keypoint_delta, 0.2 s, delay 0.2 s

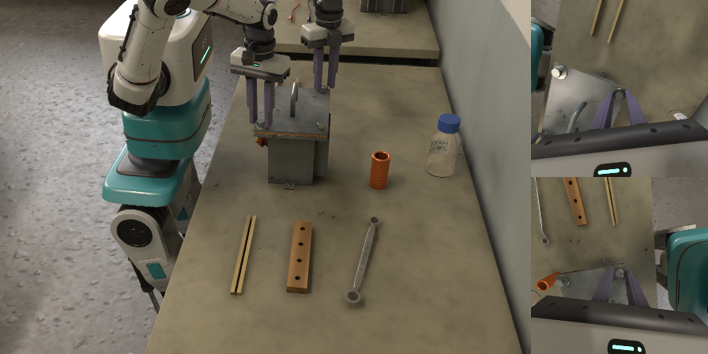R -14 695 1189, 0 100 0, -90 0 43, 28. L 154 693 1369, 0 100 0, 92 0 40, 28. Base. Camera 1784, 0 59 81, 100 0 0

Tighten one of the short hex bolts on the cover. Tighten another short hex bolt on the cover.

R500500500506500534491500467 L499500501479501522523501475 B500500500
